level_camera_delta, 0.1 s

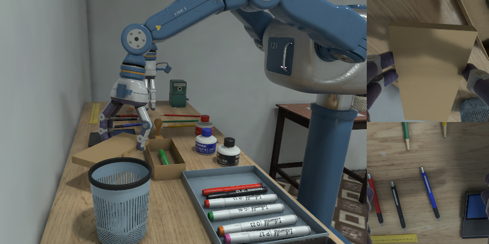R -120 235 992, -1 100 1, 22 1 -98, 126, tips 0 -75 146, 12 74 147, -12 74 147. L -134 248 634, -12 98 -17, 91 3 -42, 74, tips 0 48 146, 12 -43 146, -12 -43 147. Camera 330, 1 30 95, 100 -4 0

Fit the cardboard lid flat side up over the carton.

R500500500500500500500i500500500m500500500 L506501509500481499485t500483499i500513499m500513499
